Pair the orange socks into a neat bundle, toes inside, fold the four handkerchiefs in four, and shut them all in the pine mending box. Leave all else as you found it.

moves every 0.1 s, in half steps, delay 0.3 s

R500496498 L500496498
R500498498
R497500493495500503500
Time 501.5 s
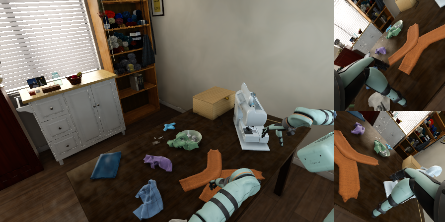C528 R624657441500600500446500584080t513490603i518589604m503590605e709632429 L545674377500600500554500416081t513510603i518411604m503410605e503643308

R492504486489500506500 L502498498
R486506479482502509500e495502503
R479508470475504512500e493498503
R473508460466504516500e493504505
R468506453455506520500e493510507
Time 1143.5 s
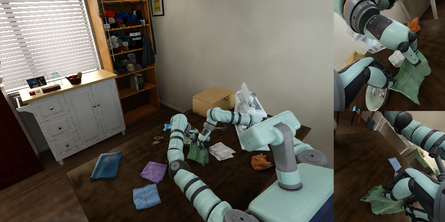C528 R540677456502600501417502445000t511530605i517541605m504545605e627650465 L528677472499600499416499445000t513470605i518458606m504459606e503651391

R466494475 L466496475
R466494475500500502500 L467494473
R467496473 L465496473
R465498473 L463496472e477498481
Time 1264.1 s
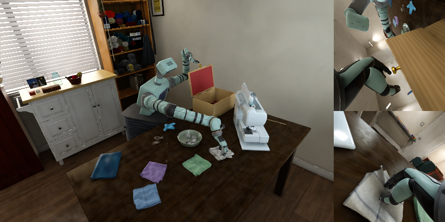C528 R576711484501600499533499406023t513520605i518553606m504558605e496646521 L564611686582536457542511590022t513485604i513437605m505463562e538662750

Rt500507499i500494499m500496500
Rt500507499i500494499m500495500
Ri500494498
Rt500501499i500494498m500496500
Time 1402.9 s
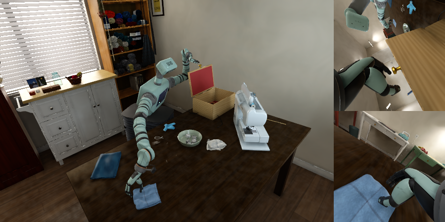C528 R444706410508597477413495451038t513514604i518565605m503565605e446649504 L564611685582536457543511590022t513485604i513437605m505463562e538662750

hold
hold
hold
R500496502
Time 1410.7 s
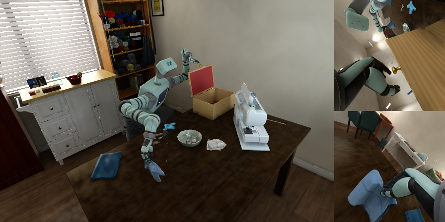C528 R465671435508599494446499416000t516530606i518542606m507541607e423630513 L564611685582536457542511590022t513485604i513437605m505463562e538662750

R545478552502478502500e500506498
R549480554502478502500
R549480554502478502500
R551480555502478502500
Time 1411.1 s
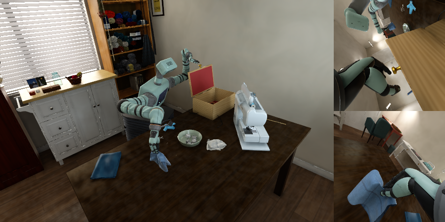C528 R475666446507600496462499408000t516530606i518542606m507541607e421628514 L564611686582536457542511590022t513485604i513437605m505463562e538662750

R552482555502476500500
R552484555502476500500
R549484552502478502500
R530490534
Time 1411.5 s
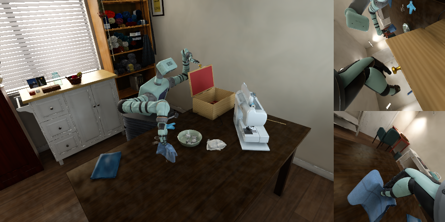C528 R487662458505600497478499402000t516530606i518542606m507541607e421629514 L564611686582536457542511590022t513485604i513437605m505463562e538662750

R508494512502496500500t499527489i498485493m497491495
Rt499524490i498487494m497492495
Rt498518494i499491496m498494496
Ri497490496m502494497
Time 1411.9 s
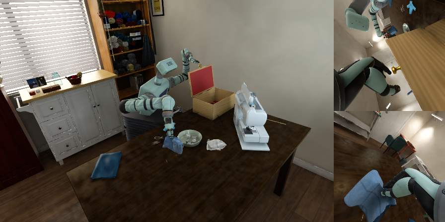C528 R495660466504600498491499400000t516530606i518542606m507541607e424629513 L565611686582537457542511590022t513485604i513437605m505463562e538662750

hold
R513496515500494500500
R535492539500486502500
R549486552500480502500
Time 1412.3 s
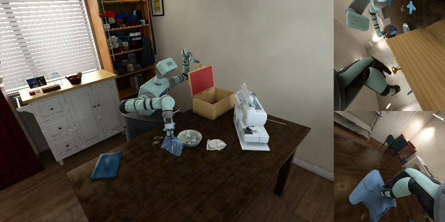C528 R495660466504600499491500400000t516530606i519543606m503540606e424629513 L564611686582536457542511590022t513485604i513437605m505463562e538662750

R554484557500478502500
R554484557502478502500
R554486555502478502500
R552486555500478502500
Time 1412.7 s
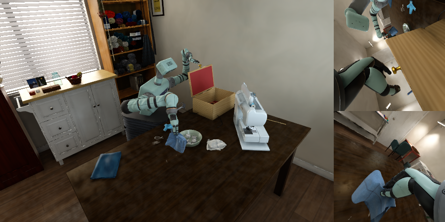C528 R504659475503600499503499400000t516529606i518543606m504540606e428629512 L564611686582537457542511590022t513485604i513437605m505463562e538662750

R551486555500476502500
R551484555502478502500e548494495
R549484552502482500500
R547486552502486500500t498520494m500494497
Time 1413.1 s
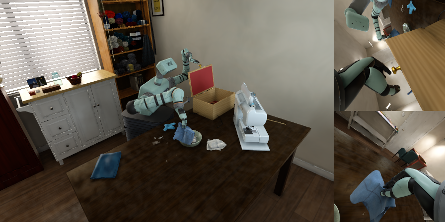C528 R516656487501600500520499402000t516529606i518543606m504540606e436629509 L564611686582537457542511590022t513485604i513437605m505463562e538662750

R547488552502486500500t498519494
R547486550502486500500
R545486550502488500500t498521493i498488495
R545488550502488500500t499523492i498487494m501493496
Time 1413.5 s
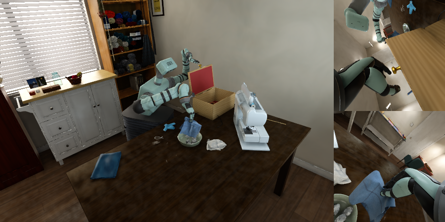C528 R528653498499600501533501405000t516530606i518543606m503540606e447628508 L564611686582536457542511590022t513485604i513437605m505463562e538662750

R544488547502486498500t499521493i499488495m501494497
R542488545502486498500t499518494i501489496
R540488544502488500500
R540488544502488500500
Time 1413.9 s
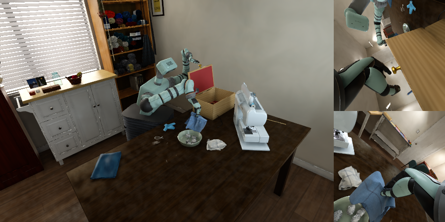C528 R539651509498600502542502409000t515530606i516544606m503540606e458627509 L565611686582537457542511590022t513485604i513437605m505463562e538662750

R541490543500488500500t498520494
R539490542500490498500
R535490539502490498500
R533490539502488500500t498519494
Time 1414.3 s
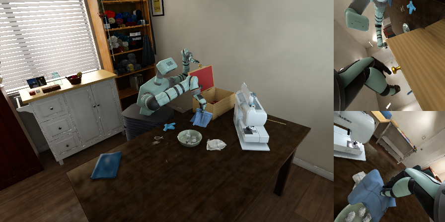C528 R549649519498600503551504414000t516529607i520542606m504541607e469626511 L565611686582537457542511590022t513485604i513437605m505463562e538662750

R534490537500490500500
R534490535500490498500
R532492535502490498500
R530492534502492500500
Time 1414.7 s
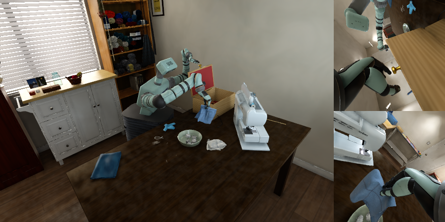C528 R557648528497600504557505418000t516530607i520542606m504541607e478625515 L565611686582537457542511590022t513485604i513437605m505463562e538662750

R528492532500492500500
R518494522500494498500
hold
R498496500
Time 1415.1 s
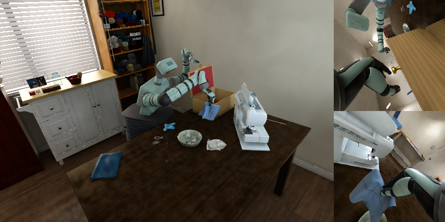C528 R565646535496600504563506422000t516530607i520542606m504541607e486624520 L565611686582537457542511590022t513485604i513437605m505463562e538662750

hold
hold
hold
hold
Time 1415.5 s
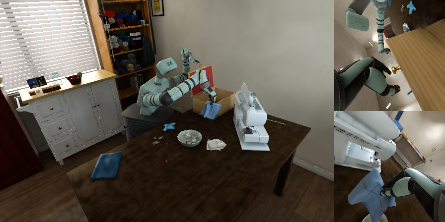C528 R567646537497600504564505424000t516530607i520542606m504541607e489624521 L565611686582536457542511590022t513485604i513437605m505463562e538662750

hold
hold
hold
hold
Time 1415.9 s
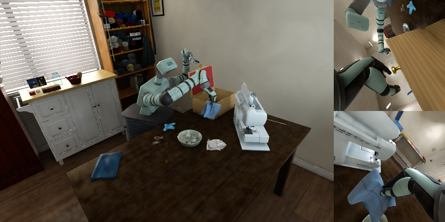C528 R567646537497600504564505424000t516530607i520542606m504541607e489624521 L565611686582536457542511590022t513485604i513437605m505463562e538662750

hold
hold
hold
hold
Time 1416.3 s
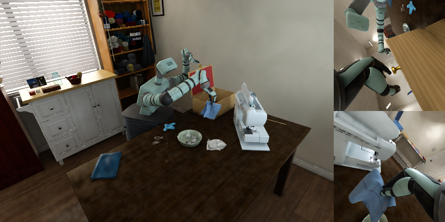C528 R567646537497600504564505424000t516530607i520542606m504541607e489624521 L565611686582536457542511590022t513485604i513437605m505463562e538662750

hold
hold
hold
hold
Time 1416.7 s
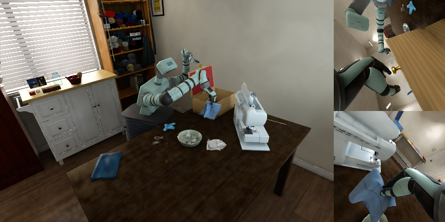C528 R567646537497600504564505424000t516530607i520542606m504541607e489624521 L565611686582536457542511590022t513485604i513437605m505463562e538662750

Re497490504
Re495476507
R498492510
R503484525502500500500
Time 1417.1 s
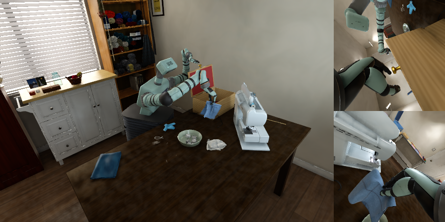C528 R567646537497600504564505424000t516530607i520542606m504541607e489624521 L565611686582537457542511590022t513485604i513437605m505463562e538662750

R507482536502500502500
R510480541502498502500
R510478543
R507478546502500500500
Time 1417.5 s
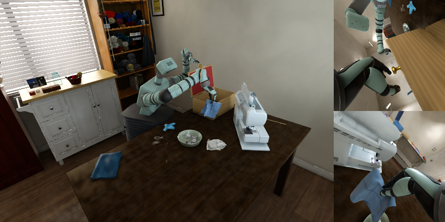C528 R568644541496600505564506424000t516530607i520542606m504541607e489620523 L564611686582536457542511590022t513485604i513437605m505463562e538662750

R509478549504500503500
R510478551
R510482553502500500500
R510482555502500500500
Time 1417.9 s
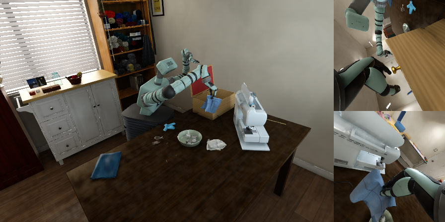C528 R571640551495600506565508424000t516530607i520542606m504541607e494616530 L565611686582536457542511590022t513485604i513437605m505463562e538662750

R509482557504500501500
R509486557504500503500
R511488559
R510490563504500501500
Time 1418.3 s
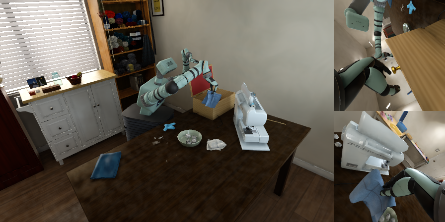C528 R574636564493599508564511424000t516530607i520542606m504541607e499612538 L565611686582537457542511590022t513485604i513437605m505463562e538662750

R512494565506500503500t498521493i497489495m500493496
R514496566506498503500t498524492i497487495m500492496e536508558
R515498570506498503500t498526491i497486494m501491495e535514562
R518500575506498503500t499527490i498483493
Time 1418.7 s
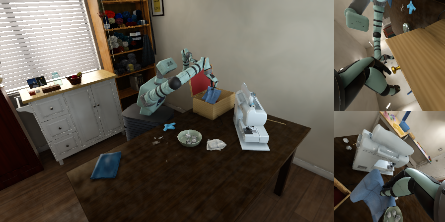C528 R577635578491599511564514425000t516530607i520542606m504541607e505608549 L565611686582537457542511590022t513485604i513437605m505463562e538662750

R520500575506498503500t500529488i501481492m501491495
R516502574506498503500t500530487m498490494
R510502573506498503500
R507502569506498503500
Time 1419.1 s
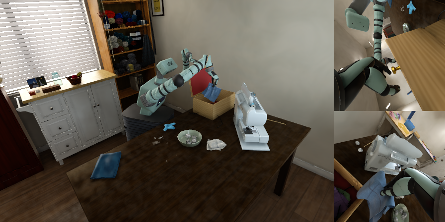C528 R582635594487598515565519426000t516530607i517543606m506540607e511609563 L565611686582537457542511590022t513485604i513437605m505463562e538662750

R498506561507498505500
R486508552507498505500
R479512545507498505500
R474522540511498508500t498524491i499486494m499492496
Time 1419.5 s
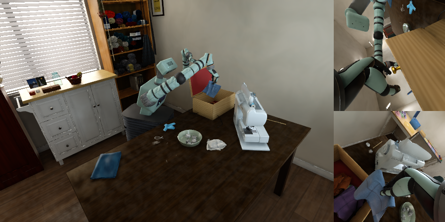C528 R585636610483597519565525428000t516530607i517543606m505540606e515612581 L565611686582537457542511590022t513485604i513437605m505463562e538662750

R470536537512496511500t498518494i500490496m499494497
R472546537512496511500t498520494i499489496
R475552534512498511500t498522493i497488495m501492496
R475554532510498510500t498524491i497486494m501492495
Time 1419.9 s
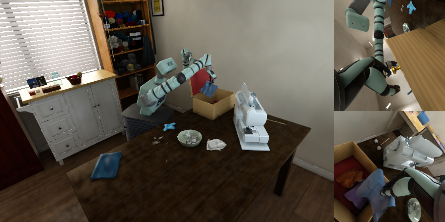C528 R581641621477594525564534431000t517530607i519543606m504541607e516613586 L564611686582536457542511590022t513485604i513437605m505463562e538662750

R476552528510498510500t499526490i498484493m501491495
R477546524511498508500t499528489i499482492
R480542521509500506500t498531487m499489494
R480542519507500505500
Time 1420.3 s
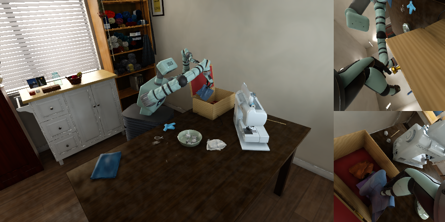C528 R576653629469590531562544436000t517530607i519543606m504541607e518618582 L565611686582537457543511590022t513485604i513437605m505463562e538662750

R479542516505500507500t498524491i498486494m499492495
R481540513505500505500t497518494i499489496m498494497
R484538511505500505500
R482538509505500505500m498494497
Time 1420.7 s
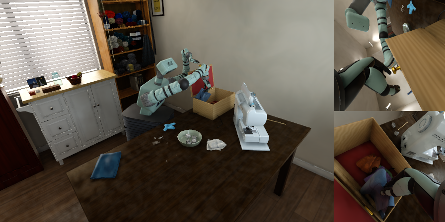C528 R572664634465586537560551439000t517530607i518543606m506540606e520623579 L565611686582536457543511590022t513485604i513437605m505463562e538662750

R487528506506500503500
hold
R496498499
hold
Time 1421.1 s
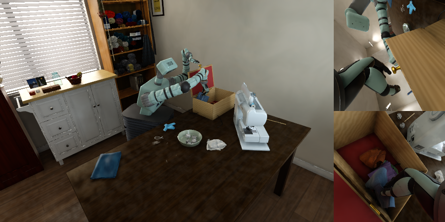C528 R569673637462583540558555441000t516530607i517543606m503540607e522628577 L565611686582537457542511590022t513485604i513437605m505463562e538662750

hold
hold
hold
R496498497
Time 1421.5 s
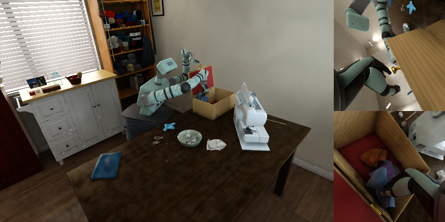C528 R568673637461583541558556441000t516530607i517543606m503540607e522629576 L565611686582536457542511590022t513485604i513437605m505463562e538662750

hold
hold
R496496497
hold
hold
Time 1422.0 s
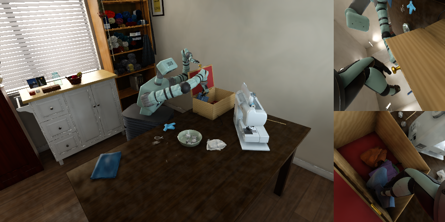C528 R568673637461583541558556441000t516530607i517543606m503540607e522629576 L565611686582536457542511590022t513485604i513437605m505463562e538662750

R498498500
R496508497498500500500
R493518495
R493522495498500500500
R495522495496498499500
R497522493494500497500
